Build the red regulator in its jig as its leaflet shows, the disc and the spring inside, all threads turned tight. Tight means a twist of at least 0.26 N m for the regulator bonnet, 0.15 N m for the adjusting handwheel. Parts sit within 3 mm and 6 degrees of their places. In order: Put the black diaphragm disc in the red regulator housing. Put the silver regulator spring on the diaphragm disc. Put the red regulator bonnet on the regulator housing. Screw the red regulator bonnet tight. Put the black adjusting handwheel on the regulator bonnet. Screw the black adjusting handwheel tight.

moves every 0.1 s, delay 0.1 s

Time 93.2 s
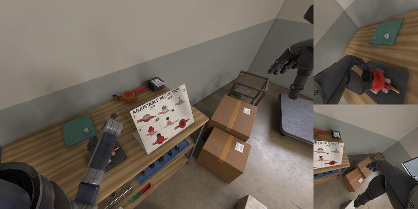C545 R586549325500600500521500598096t515488623i521606624m504606625r487607622l472604602e620556266 L425664336500600500600500497033t515477624i524429625m507428625r490458556l478458551e439633260 E512544

L500503498500522500500
L500503498500540499500
L500502498500546499500
L500502499501546500500
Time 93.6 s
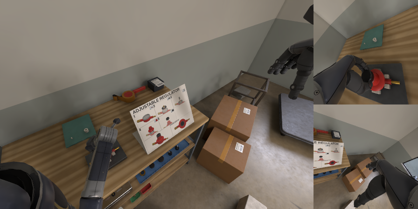C545 R586549326500600500521500598096t515488623i521606624m504606625r487607622l472604602e620556266 L425664336501600499586499450033t516477624i524429625m507428625r490458556l478458551e452635247 E512544

L500502499501544500500
L500502498500543500500
L499502498500543500500
L499502498501544500500
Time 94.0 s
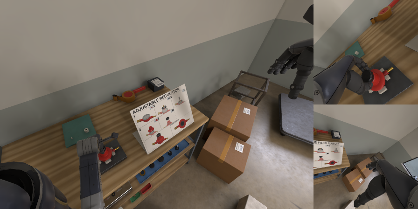C545 R586549326500600500521500598096t515488623i521606624m504606625r487607622l472604602e620556266 L425664335500600499537499407033t516477624i524429625m507428625r490458556l478458551e461633242 E512544

L499502498501546500500
L499502499500548500500
L499502499500550499500
L498502499500551499500
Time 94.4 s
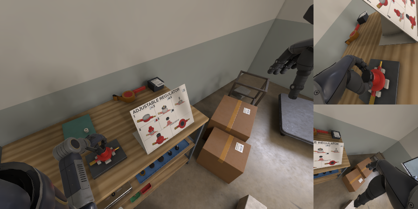C545 R586549326500600500521500598096t515488623i521606624m504606625r487607622l472604602e620556266 L425664335499600500466500406033t516477624i524429625m507428625r490458556l478458551e451635250 E512544

L498502499500552499500e451496526
L498501499500552500500
L498501499500551500500
L498501499499551500500
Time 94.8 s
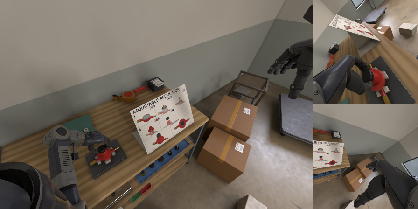C545 R586549326500600500521500598096t515488623i521606624m504606625r487607622l472604602e620556266 L425664335499600500410500457033t516477624i524429625m507428625r490458556l478458551e431631261 E512544

L498501499499551500500
L498501499500550499500
L498501499500545499500t500471491i498516496r499499500e472477529
L498501499500527500500
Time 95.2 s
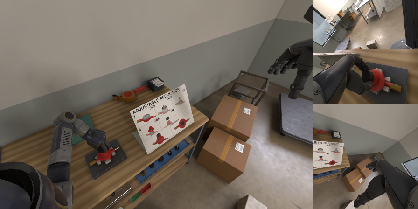C545 R586549326500600500521500598096t515488623i521606624m504606625r487607622l472604602e620556266 L425664335500600500404500530033t516477624i524429625m507428625r490458556l478458551e417622274 E512544

L498501499500509500500
hold
hold
Lt501479494i498511497m500512496
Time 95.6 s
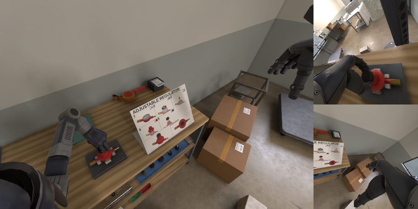C545 R586549325500600500521500598096t515488623i521606624m504606625r487607622l472604602e620556266 L424664335500600500407500537034t515477624i524429625m507428625r490457556l478458551e415621276 E512544

Lt500494499i499503499m500504499
Lt500501500i500499500m500499500
Lt500502500i500498500m500498500
L499501499t500503500i500497500m500497500
Lt500505500i500496500m500496500
Lt500506500i500494500m500495500r500500503l500501501
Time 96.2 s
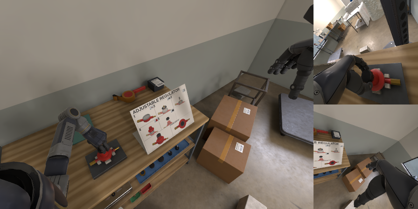C545 R586549325500600500521500598096t515488623i521606624m504606625r487607622l472604602e620556266 L424664335500600500407500537040t515480624i524426625m507424626r490457556l478458551e416621275 E512544

Lr500501504l501502505
Li499498500m500499500r500502507l500502504
Ll501501506
L500499499500495500500t501500500r500500503
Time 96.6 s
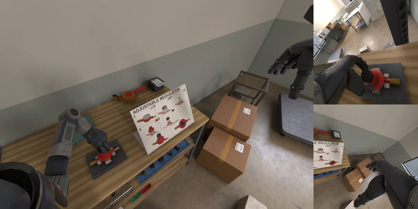C545 R586549325500600500521500598096t515488623i521606624m504606625r487607622l472604602e620556266 L424665335500600500407500537049t514485624i524421625m507420626r490459562l478460555e416621275 E512544

L501499499500476500500i500501500r500500502l501500504
L501500498500456500500r500500502l500500502
L501500498500448500500
L501499498500448501500r500501501l500500501
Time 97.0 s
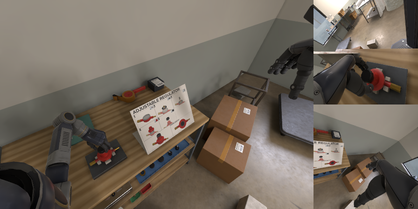C545 R586549325500600500521500598096t515488623i521606624m504606625r487607622l472604602e620556265 L425665335500600500400500491049t515485624i524422625m507421626r490459565l478461559e425628265 E512544

L501499499500448501500r500501501
L501499500500447500500
L501499500500447500500
L500500500500448501500
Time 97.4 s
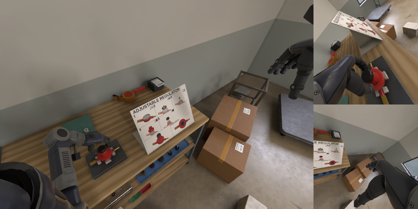C545 R586549326500600500521500598096t515488623i521606624m504606625r487607622l472604602e620556266 L425664335500600499438500421049t515485624i524422625m507421626r490460566l478461560e445634252 E512544

L501500500500448501500
L501499499500448501500
L501499499501452501500e529496483
L501500501501456501500
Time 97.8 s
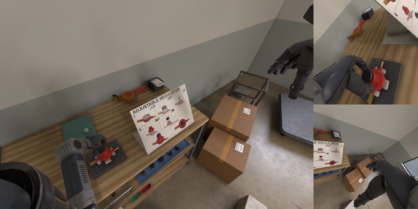C545 R586549326500600500521500598096t515488623i521606624m504606625r487607622l472604602e620556266 L425664335500600499514499401049t515485624i524422625m507421626r490460566l478461560e462634243 E512544

L501500501500457500500
L501500501499458500500
L500501501499458500500
L499500500500457501500
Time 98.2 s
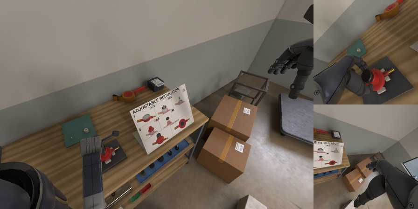C545 R586549326500600500521500598096t515488623i521606624m504606625r487607622l472604602e620556266 L425664335501600499572499431049t515485624i524422625m507421626r490460566l478461560e457634244 E512544

L498500500500456501500
L498501499499453500500e442495548
L498500499499450500500
L498498500499465500500
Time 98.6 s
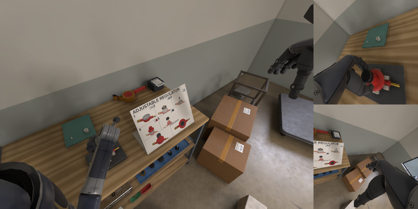C545 R586549326500600500521500598096t515488623i521606624m504606625r487607622l472604602e620556266 L425664336500600500600500494048t515485624i524422625m507421626r490460566l478461560e436633262 E512544

L500498500499487500500
hold
hold
hold
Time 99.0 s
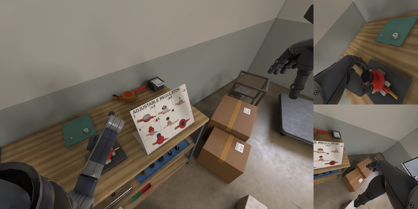C545 R586549325500600500521500598096t515488623i521606624m504606625r487607622l472604602e620556265 L425664335499600500599501515048t515485624i524422625m507421626r490460566l478461560e435632265 E512544

hold
Lt500495500i500505500m500506499
hold
Lm500505500
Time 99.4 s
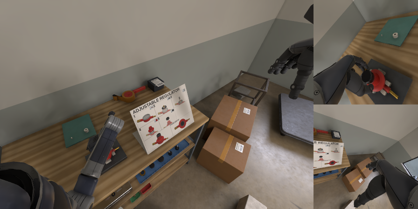C545 R586549325500600500521500598096t515488623i521606624m504606625r487607622l472604602e620556266 L425664336500600500599500515044t515483624i524424625m507424625r490460566l478461560e435631266 E512544

Lt500496500i500505500m500504500
Lm500504500
Lt500501500i500504500m499500500
Lt500492499m500504499l501500499
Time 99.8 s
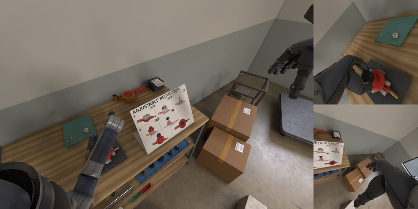C545 R586549325500600500521500598096t515488623i521606624m504606625r487607622l472604602e620556266 L425664336500600500599500515038t515481624i524429625m506427625r490460566l478461560e435631266 E512544

Lt501480495i499508498m499509497r500500497l501500498
Lt502474493i499511497m500512496l501500497
Lt501479495i499510498m500510497r500500497
L499500499500508500500t502478495i498511498m500512497r500500497l501500497
L499501498500529499500i498511497r500500497
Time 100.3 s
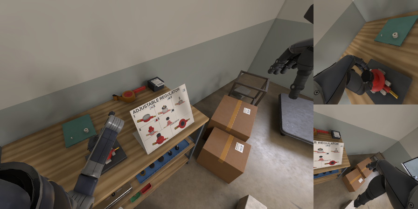C545 R586549325500600500521500598096t515488623i521606624m504606625r487607622l472604602e620556266 L425664336500600499599501513034t515478624i524430625m506428625r490460563l479461557e435632264 E512544

L500501498500545499500t502475493i498512497m500512496l500500498
L501500498501548499500t502472492i499513497m500513496r500499497l500500498
L502500499501546500500t501469490i498514496m500514495l500500498
L501500499501544501500i498515496r500499497l500499498
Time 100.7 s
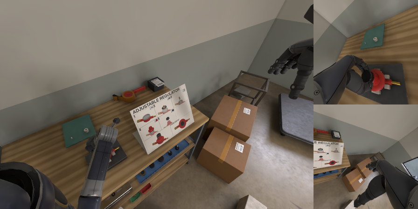C545 R586549325500600500521500598096t515488623i521606624m504606625r487607622l472604602e620556266 L425664336501600499587499452033t517478624i524430625m506429625r490460560l479460554e454634245 E512544

L500500499501543500500l500499498
L500500498501542500500r500499498
L499500498501542500500
L499500498501543500500t500470490r500499499l500499499
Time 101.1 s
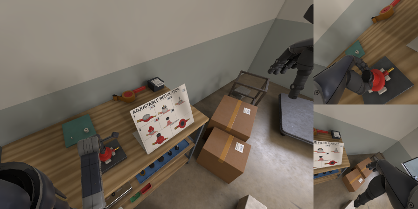C545 R586549326500600500521500598096t515488623i521606624m504606625r487607622l472604602e620556266 L425664335500600499540499408033t516478624i524430625m506429625r490459557l478459552e463633242 E512544

L499500498500547500500
L499501499500551500500
L498501499500553500500m500515495r499498499
L498501499500553499500e446497524
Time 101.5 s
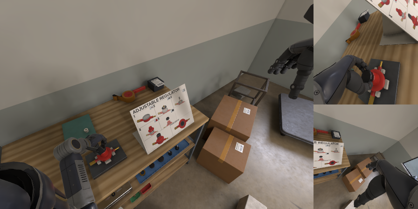C545 R586549326500600500521500598096t515488623i521606624m504606625r487607622l472604602e620556266 L425664335499600500468500405033t516478624i524430625m506429625r490458556l478459551e449635250 E512544

L498501499500553499500
L497501499499553500500
L498501499499553500500
L498501499500553500500
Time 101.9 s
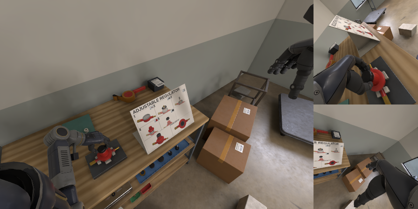C545 R586549326500600500521500598096t515488623i521606624m504606625r487607622l472604602e620556266 L425664335500600500409500459033t516478624i524430625m506429625r489457556l478458551e426630262 E512544

L498501500500553500500
L498501500499551500500e468473535
L498501500499533500500
L498501499
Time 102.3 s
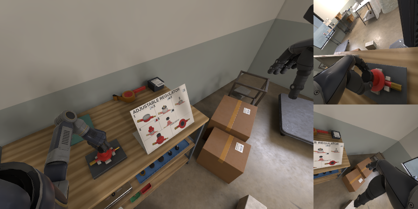C545 R586549326500600500521500598096t515488623i521606624m504606625r487607622l472604602e620556266 L425664335501600500406500533033t516478624i524430625m506429625r489457556l478458551e414620275 E512544

L499501499500502501500
hold
Lt500476493i498512497m500512496
Lt500491498i499505499m500505499
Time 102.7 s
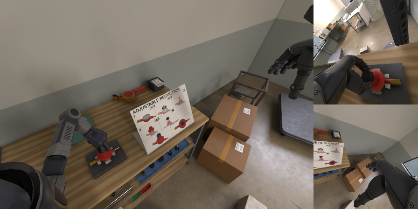C545 R586549325500600500521500598096t515488623i521606624m504606625r487607622l472604602e620556266 L425664335500600500407500538033t516478624i524430625m506429625r489457556l478458551e413620275 E512544

Lt500501500i500499500m500499500
Lt500502500i500498500m500498500
Lt500503500i500497500m500497500
Lt500504500i500497500m500497500
L499500499t499506500i499494500m500494500r500501502l500501501
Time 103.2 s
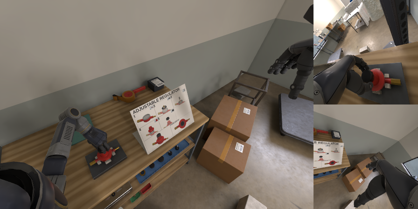C545 R586549326500600500521500598096t515488623i521606624m504606625r487607622l472604602e620556266 L425665335500600500407500537040t516480624i524426626m506425626r489457556l478458551e413620275 E512544

Lt499504500r500502506l501502505
Li499497500m500498500r500502504l501501504
Lm500501500r500502506l501501503
L500499498500497500500i500501500r500501505l501502503
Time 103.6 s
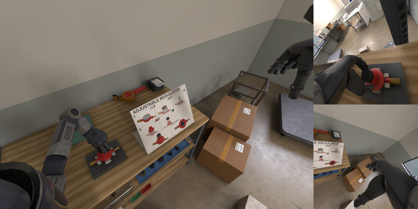C545 R586549325500600500521500598096t515488623i521606624m504606625r487607622l472604602e620556266 L424665335500600500407500537049t515485624i523421626m506420626r490459560l478460555e413620275 E512544

L501499498500479500500
L501500499500459500500
L500500498500450500500r500500502l500500501
L501499498500448500500e534522465
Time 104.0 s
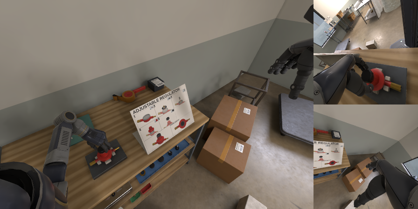C545 R586549325500600500521500598096t515488623i521606624m504606625r487607622l472604602e620556265 L425665335500600500400500496048t515485624i523422626m506422626r490460565l479462558e421627265 E512544

L501499499500447501500l500499501
L501499499500447501500
L501499499500448500500l500499501
L501500500500448500500
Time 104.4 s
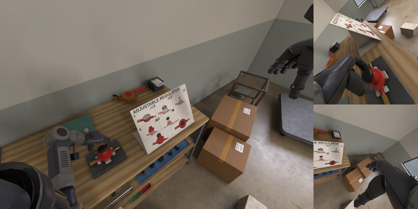C545 R586549326500600500521500598096t515488623i521606624m504606625r487607622l472604602e620556266 L425664335500600499435500424048t515485624i523422626m506422626r490460566l478461559e443634252 E512544

L501500500500447501500
L501499499500448501500
L501499499500452501500e535495484
L501500500500455501500
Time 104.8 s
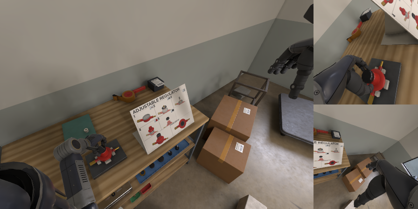C545 R586549326500600500521500598096t515488623i521606624m504606625r487607622l472604602e620556266 L425664335500600499510499401048t515485624i523422626m506422626r490460566l478461559e462633244 E512544

L500500501500456501500
L501501501500458500500
L501502500499459500500
L500501500499458500500
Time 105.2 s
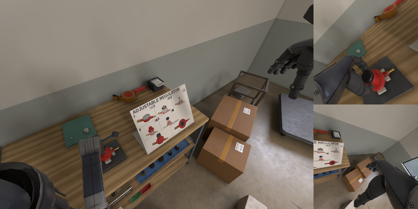C545 R586549326500600500521500598096t515488623i521606624m504606625r487607622l472604602e620556266 L425664335501600500570499428048t515485624i523422626m506422626r490460566l478461559e460634243 E512544

L498500500500457501500
L497501499499455501500e429495544
L497501499499451500500
L498499499499460500500
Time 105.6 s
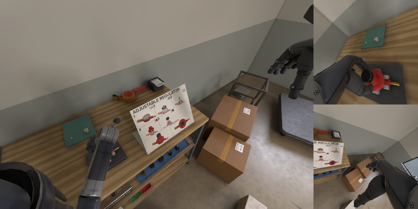C545 R586549326500600500521500598096t515488623i521606624m504606625r487607622l472604602e620556266 L425665336500600501599500488048t515485624i523422626m506422626r490460566l478461559e435632260 E512544

L501498500499481500500
hold
hold
hold
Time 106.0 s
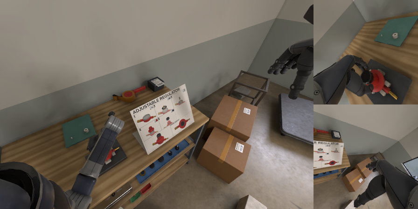C545 R586549325500600500521500598096t515488623i521606624m504606625r487607622l472604602e620556265 L425664335499600500599501516048t515485624i523422626m506422626r490460566l478461559e432631265 E512544

hold
hold
hold
hold
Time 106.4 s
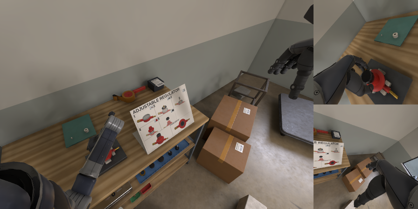C545 R586549325500600500521500598096t515488623i521606624m504606625r487607622l472604602e620556266 L425664336500600500599500515048t515485624i523422626m506422626r490460566l478461559e432631266 E512544

hold
hold
Lt500495500i500505500m500505500
hold
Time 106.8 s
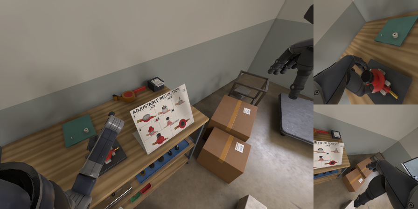C545 R586549325500600500521500598096t515488623i521606624m504606625r487607622l472604602e620556266 L425664336500600500599500515047t515484624i523423626m506422626r490460566l478461559e432631266 E512544

Li500505500m500505500
Lt500496500i500506500m500506500
hold
Lt500501500i500501500m500501500
Lt501489498i499505499m500505498r500500498l501500499
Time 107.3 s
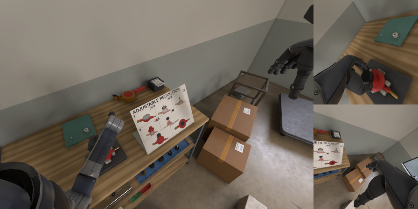C545 R586549325500600500521500598096t515488623i521606624m504606625r487607622l472604602e620556266 L425664336500600500599500515038t515481624i524429626m506428626r490460566l478461559e432631266 E512544

Lt502477495i499511497m499511496r500500497l501500497
Lt503468490i498515495m499515494
Lt503470491r500500497
L499500499500511500500t503469490i498516496m500517494r500500497l501499498
L499501498500532499500l501499498
